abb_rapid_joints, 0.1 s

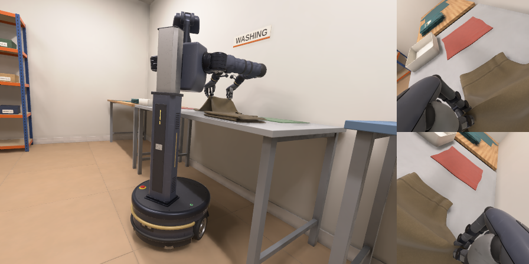R joints 90 40 -89 79 110 -57 -27, 615 -138 936, -5 4 -100, 48 88 2, 0, tips 14 35 125, 21 49 125, 5 51 126, -13 47 122, -28 49 109. L joints 100 -4 -98 99 83 -116 162, 431 -41 936, 8 -1 -100, -48 -88 -2, 1, tips 18 -35 125, 22 -52 126, 5 -51 125, -13 -47 122, -27 -49 110. Torso joints 624. Base. Camera -1012 -653 879, 89 43 -16, 45 -89 8
T_ROB_R: MoveAbsJ [89.9,40.5,-89.4,79.2,109.7,-57.5,-27.4], vmax, fine, tool0;
T_ROB_R: g_MoveTo 0.3;
T_ROB_R: Set_thumb [14.4,34.8,124.8];
T_ROB_R: Set_index [20.6,49.2,125.2];
T_ROB_R: Set_middle [4.6,50.9,125.7];
T_ROB_R: Set_ring [-12.9,47.4,121.6];
T_ROB_R: Set_little [-27.6,48.7,109.0];
T_ROB_L: MoveAbsJ [99.7,-4.1,-98.0,98.5,82.8,-115.6,161.7], vmax, fine, tool0;
T_ROB_L: g_MoveTo 1.2;
T_ROB_L: Set_thumb [18.0,-35.3,124.7];
T_ROB_L: Set_index [22.1,-51.8,126.1];
T_ROB_L: Set_middle [4.8,-51.2,124.9];
T_ROB_L: Set_ring [-12.8,-47.3,122.3];
T_ROB_L: Set_little [-27.1,-48.9,109.7];
Set_torso [624.3];
Set_base [0.0,0.0,0.0];

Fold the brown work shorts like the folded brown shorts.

T_ROB_R: MoveAbsJ [88.7,40.5,-88.8,79.3,108.9,-57.0,-27.5], vmax, fine, tool0;
T_ROB_R: Set_thumb [18.7,68.5,109.7];
T_ROB_R: Set_index [19.1,31.1,117.2];
T_ROB_R: Set_middle [4.9,41.2,120.5];
T_ROB_L: MoveAbsJ [98.6,-4.1,-98.5,98.8,82.0,-115.4,162.2], vmax, fine, tool0;
T_ROB_L: g_MoveTo 0.0;
T_ROB_L: Set_thumb [18.9,-68.4,109.6];
T_ROB_L: Set_index [18.2,-29.9,115.9];
T_ROB_L: Set_middle [5.0,-43.0,120.6];
Set_torso [648.9];
